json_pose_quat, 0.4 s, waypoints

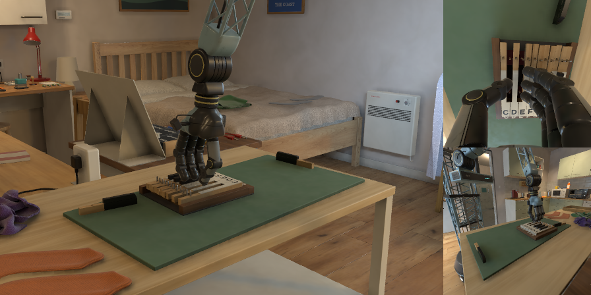R 765 96 84, 10 5 -99, 92 -38 7, 16, tips 0 -21 176, 30 19 179, 0 18 178, -30 19 179. Camera 144 1132 473, 46 -85 -26, -88 -47 0
{"arm": {"position": [0.765, 0.096, 0.084], "rotation": [0.008, 0.829, 0.556, 0.055], "gripper": 0.016, "thumb": [0.000, -0.021, 0.176], "index": [0.030, 0.019, 0.179], "middle": [0.000, 0.018, 0.178], "ring": [-0.030, 0.019, 0.179]}}

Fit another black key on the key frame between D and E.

{"arm": {"position": [0.874, 0.186, 0.090], "rotation": [0.019, 0.854, 0.520, 0.029], "ring": [-0.030, 0.019, 0.178]}}
